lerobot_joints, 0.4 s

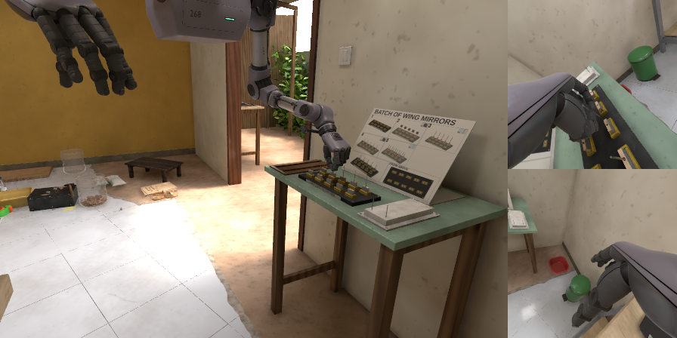R joints -24 96 92 -51 38 142, 454 -447 374, -8 16 -98, 93 37 -1, 96, tips 15 -12 123, 26 105 124, 5 106 125, -16 106 122, -40 102 103. L joints -27 19 109 31 -39 -23, 337 318 60, 11 -1 -99, -93 36 -11, 0, tips 15 -41 108, 21 -51 110, 5 -45 63, -12 -43 55, -28 -41 50. Torso joints 630. Base. Camera 914 -556 384, -72 62 -30, 65 76 1
{"right_j1.pos": -24.5, "right_j2.pos": 96.1, "right_j3.pos": 91.9, "right_j4.pos": -51.2, "right_j5.pos": 37.5, "right_j6.pos": 141.9, "right_grip.pos": 100, "right_thumb_x.pos": 15.0, "right_thumb_y.pos": -12.1, "right_thumb_z.pos": 123.1, "right_index_x.pos": 25.9, "right_index_y.pos": 105.4, "right_index_z.pos": 124.4, "right_middle_x.pos": 5.0, "right_middle_y.pos": 106.3, "right_middle_z.pos": 125.3, "right_ring_x.pos": -16.1, "right_ring_y.pos": 106.2, "right_ring_z.pos": 121.7, "right_little_x.pos": -39.7, "right_little_y.pos": 102.0, "right_little_z.pos": 103.2, "left_j1.pos": -26.9, "left_j2.pos": 18.7, "left_j3.pos": 108.9, "left_j4.pos": 31.1, "left_j5.pos": -39.4, "left_j6.pos": -23.1, "left_grip.pos": 0, "left_thumb_x.pos": 15.1, "left_thumb_y.pos": -40.7, "left_thumb_z.pos": 107.8, "left_index_x.pos": 21.2, "left_index_y.pos": -51.4, "left_index_z.pos": 110.1, "left_middle_x.pos": 5.0, "left_middle_y.pos": -44.8, "left_middle_z.pos": 62.6, "left_ring_x.pos": -11.8, "left_ring_y.pos": -43.1, "left_ring_z.pos": 55.3, "left_little_x.pos": -27.8, "left_little_y.pos": -40.6, "left_little_z.pos": 50.4, "t1.pos": 630.3, "forward.pos": 0.0, "left.pos": 0.0, "turn_left.pos": 0.0}

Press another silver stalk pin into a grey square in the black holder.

{"right_j1.pos": -24.5, "right_j2.pos": 96.1, "right_j3.pos": 91.9, "right_j4.pos": -51.3, "right_j5.pos": 37.5, "right_j6.pos": 142.0, "right_grip.pos": 100, "right_thumb_x.pos": 15.0, "right_thumb_y.pos": -12.0, "right_thumb_z.pos": 123.1, "right_index_x.pos": 25.9, "right_index_y.pos": 105.4, "right_index_z.pos": 124.5, "right_middle_x.pos": 5.0, "right_middle_y.pos": 106.3, "right_middle_z.pos": 125.3, "right_ring_x.pos": -16.1, "right_ring_y.pos": 106.2, "right_ring_z.pos": 121.8, "right_little_x.pos": -39.7, "right_little_y.pos": 102.0, "right_little_z.pos": 103.2, "left_j1.pos": -28.5, "left_j2.pos": 19.3, "left_j3.pos": 107.9, "left_j4.pos": 32.6, "left_j5.pos": -37.0, "left_j6.pos": -24.4, "left_grip.pos": 0, "left_thumb_x.pos": 17.1, "left_thumb_y.pos": -46.6, "left_thumb_z.pos": 104.8, "left_index_x.pos": 20.2, "left_index_y.pos": -41.4, "left_index_z.pos": 103.1, "left_middle_x.pos": 5.0, "left_middle_y.pos": -45.8, "left_middle_z.pos": 61.7, "left_ring_x.pos": -11.7, "left_ring_y.pos": -42.8, "left_ring_z.pos": 55.6, "left_little_x.pos": -27.6, "left_little_y.pos": -40.4, "left_little_z.pos": 50.5, "t1.pos": 630.3, "forward.pos": -0.1, "left.pos": 0.0, "turn_left.pos": 0.0}
